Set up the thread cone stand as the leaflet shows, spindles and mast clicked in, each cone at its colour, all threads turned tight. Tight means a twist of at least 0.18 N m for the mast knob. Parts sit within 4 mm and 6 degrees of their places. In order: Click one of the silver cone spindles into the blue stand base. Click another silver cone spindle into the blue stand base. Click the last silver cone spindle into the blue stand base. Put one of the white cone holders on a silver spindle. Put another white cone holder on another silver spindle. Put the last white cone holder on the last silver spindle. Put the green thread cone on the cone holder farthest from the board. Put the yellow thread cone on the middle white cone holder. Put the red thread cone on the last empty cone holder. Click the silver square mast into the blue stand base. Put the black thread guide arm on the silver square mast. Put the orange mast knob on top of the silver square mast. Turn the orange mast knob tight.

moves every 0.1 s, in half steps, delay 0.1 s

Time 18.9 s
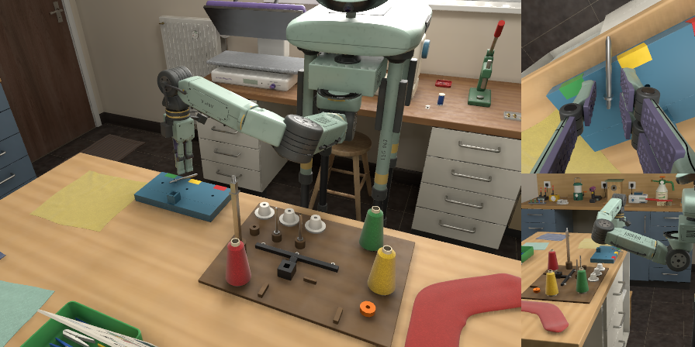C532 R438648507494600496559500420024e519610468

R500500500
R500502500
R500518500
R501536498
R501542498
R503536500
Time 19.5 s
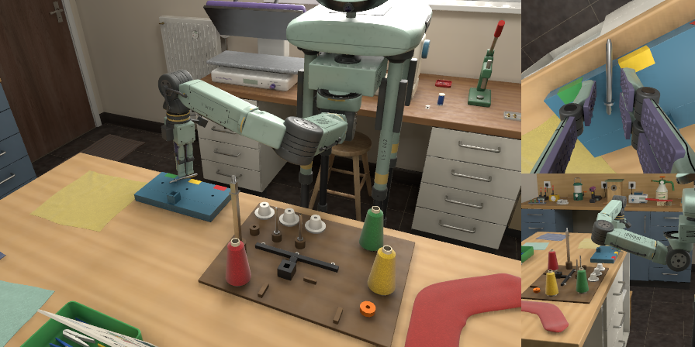C532 R439651507494600496559500420024e519612467

R502520501500502500500
hold
hold
R500504500500500500476
hold
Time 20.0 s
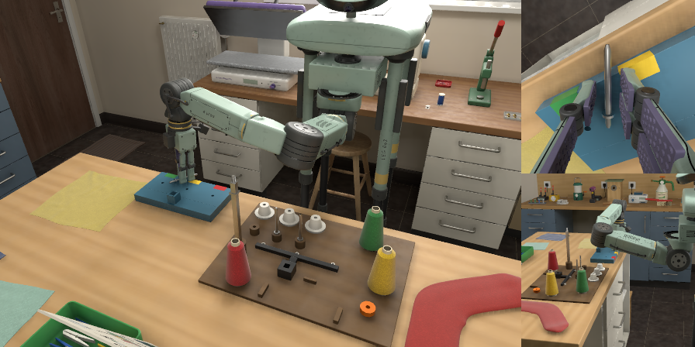C532 R439656507494600495559500419024e519614466

hold
hold
hold
R499502502
hold
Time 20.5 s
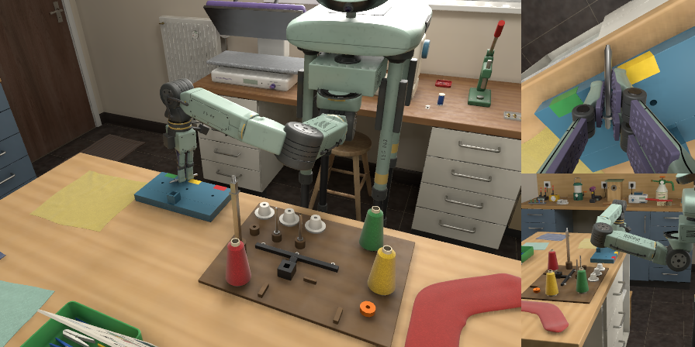C532 R439657507494600495559499419006e519614466

hold
R498476499
R497452500500496500500
R493448499495480506500
R490466500490460515500
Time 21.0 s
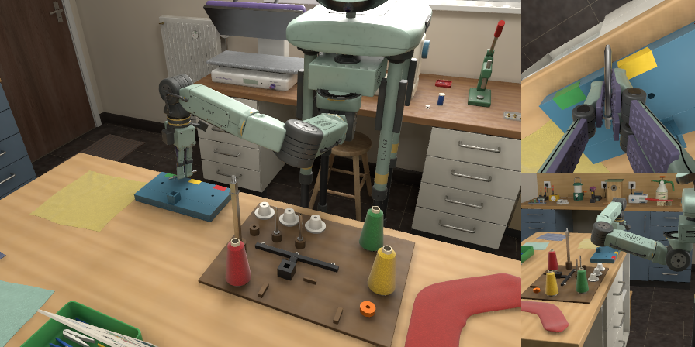C532 R438652507494600495560500420006e519612467

R491482498487444523500
R491490498488438529500
R493494499491438531500
R493494499493438535500
R494494498494438536500e504500498
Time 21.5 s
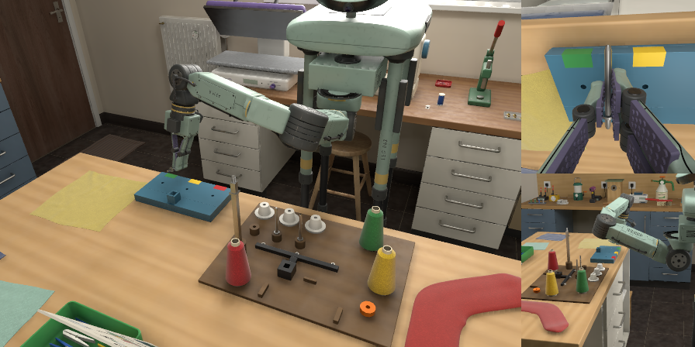C532 R436647507480596479589509456006e522603469

R491494498498438539500e497512495
R490496500501442541500e498504499
R491496498501442544500
R493496499501444547500
R491496498506448548500
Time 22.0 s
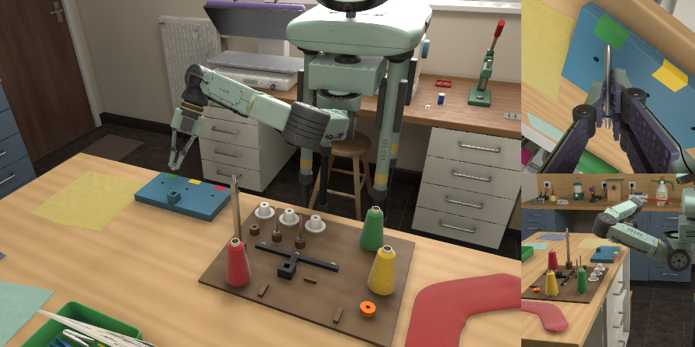C532 R434646507464586463592539502006e523602469

R490496500509450550500
R490496500509450553500
R492496501511454554500e486510502
R493498499512456555500
R491498498513458558500
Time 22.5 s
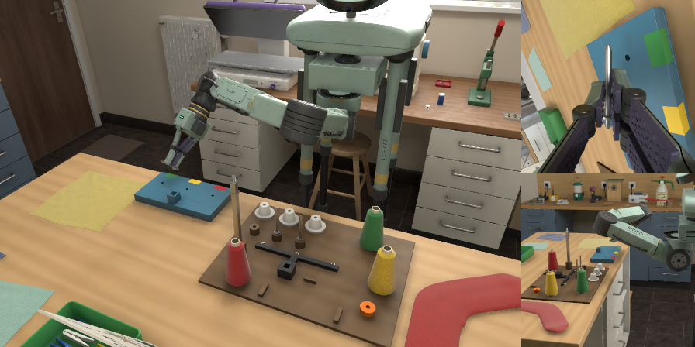C532 R432644506449567446550575545006e521601470

R491498498514462560500
R493498499518464562500e479514504
R493498499519468563500
R493498499518472562500
R494500501519474563500e475520506
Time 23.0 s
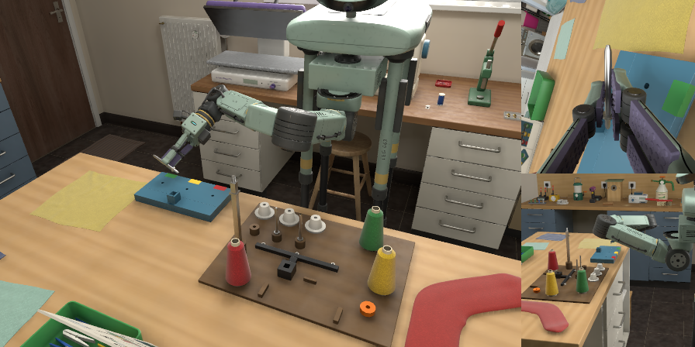C532 R429644506438544434487577563006e516606471

R494500501521478564500e479492517
R494498501521480567500e480482520
R494498501523484568500e477488520
R494502501524488570500e474492520
R496500499523492568500e473494522
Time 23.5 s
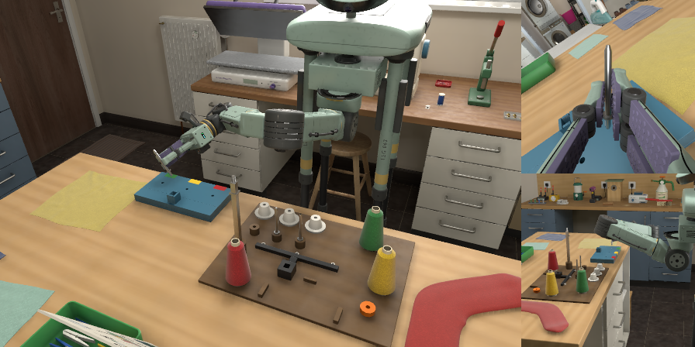C532 R428644506433518428438541567006e510607474

R494504501521496564500e470492525
R492518501514498541500e472492523
R490530500e475500519
R493522499e487506507
R497510500501500498500e496504502
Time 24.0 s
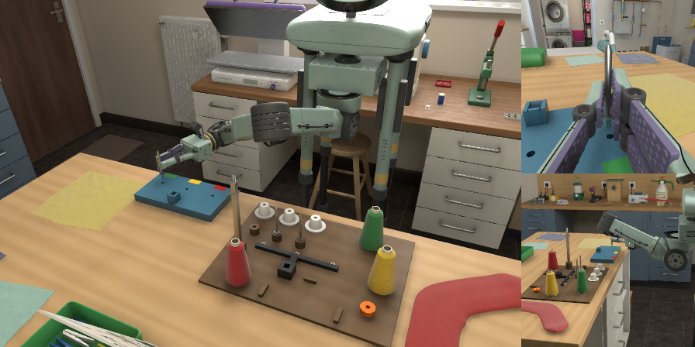C532 R426647506433498426426501567006e502605480

hold
hold
R500508500e496498505
R500518500499500502500e490496510
R500522500e487496513
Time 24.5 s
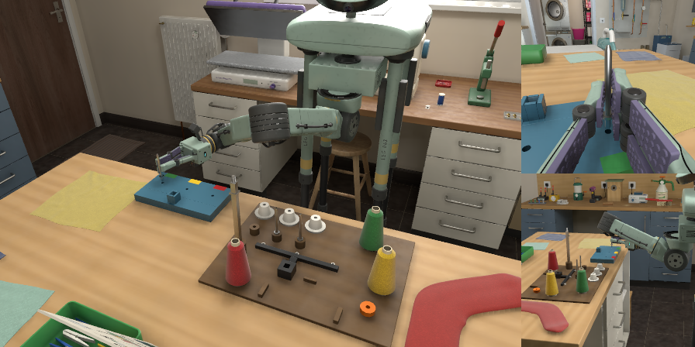C532 R426649506433499426426501567006e502606481

R500522500e487498513
R500514500e492498507
Re498500503
R500500500503500500500
hold
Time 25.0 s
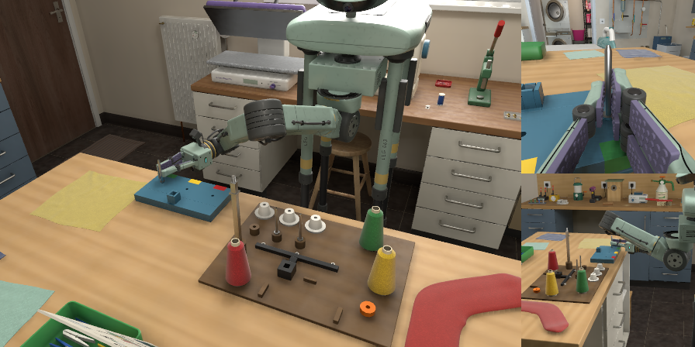C532 R426653506433498426426500567006e499605483

R500500500500500500500
R500502500500500500512
R500500500500500500500
hold
hold
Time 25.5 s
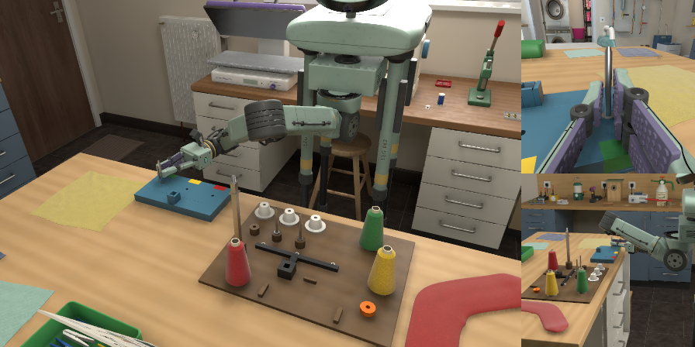C532 R426653506433498426426500567010e499605483

R500496500
R500476500
R500450500
R500422500
R499408502500500500506e542440502
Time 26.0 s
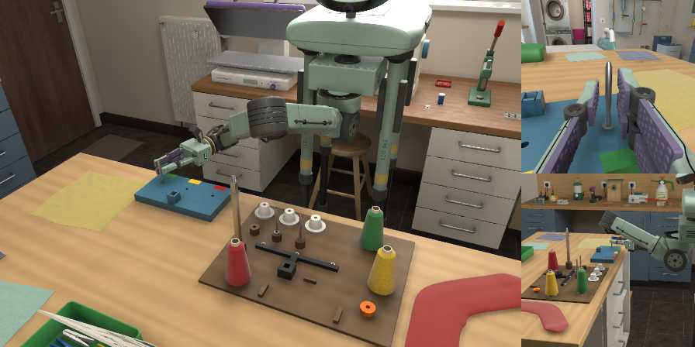C532 R426649506433498426426500567018e502602482

R498414499505502494500e548452494
R497432498508502486500e547484476
R497462495514504478500e540508468
R497482495518504474500e533522465
R497492498519506472500e526530467
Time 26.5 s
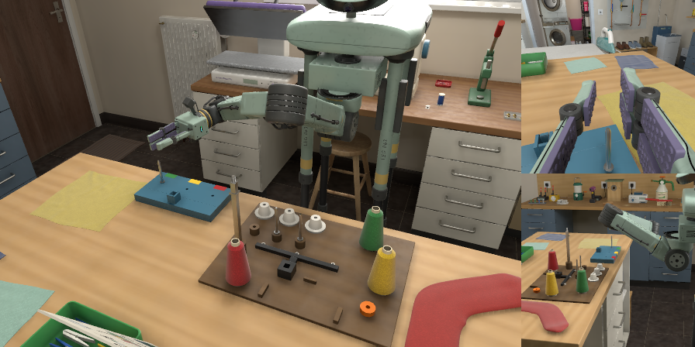C532 R425629506432510427427503568024e513594478

R495496496521508470500e524526473
R495498496521508470500
R495498496519508472500
R497498498521508470500
R498500496522508472500
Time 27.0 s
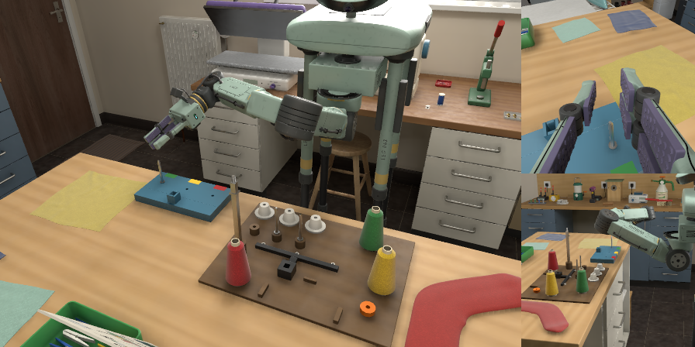C532 R424628505435541436433508574024e519599472

R497500498522510472500
R497500498521510473500
R497500498522510472500
R497502498522510472500
R498502499521512473500
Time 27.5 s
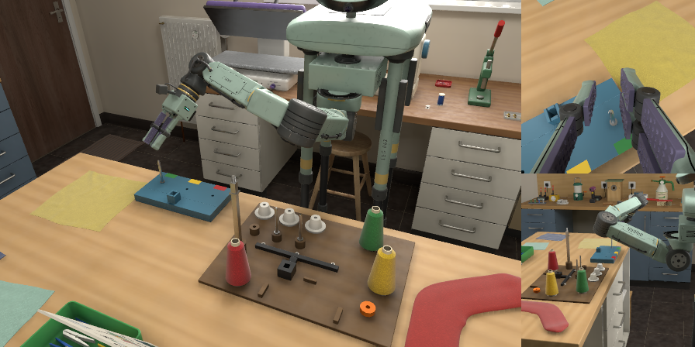C532 R423628504444568452442509581024e520602470

R498502499523512474500
R498504499524512473500
R498506499524512473500e485502506
R498506499524512473500
R498506499521510476500
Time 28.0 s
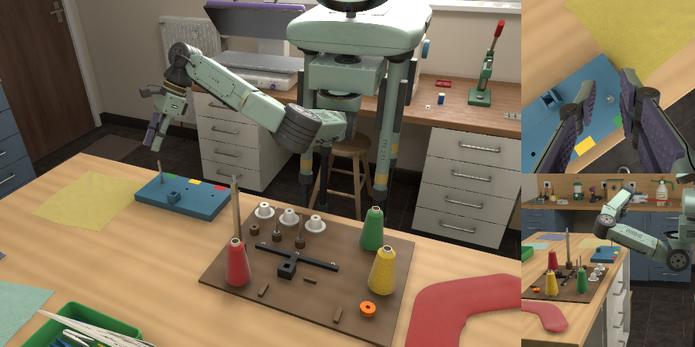C532 R423628504458586472452505588024e517605471

R497520498512506484500
R497532495
R498524496500500500500
hold
hold
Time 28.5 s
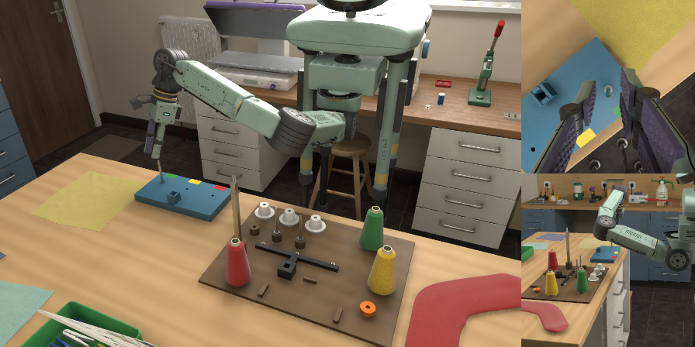C532 R422634503469594485458500591024e515608471

hold
R500522500
R500544500
R500562500
R500566500
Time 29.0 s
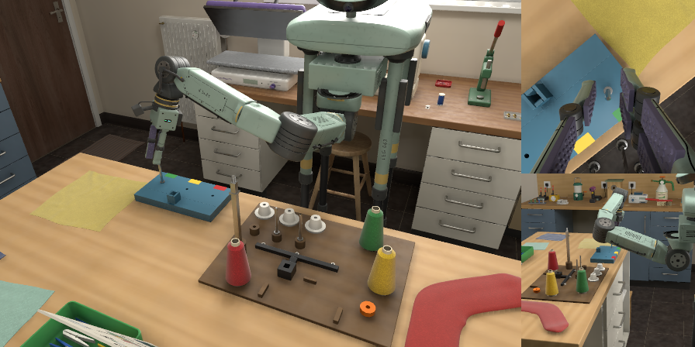C532 R422638503469594485458500591024e515610470

R500558500
R501542498
R501522498
hold
hold
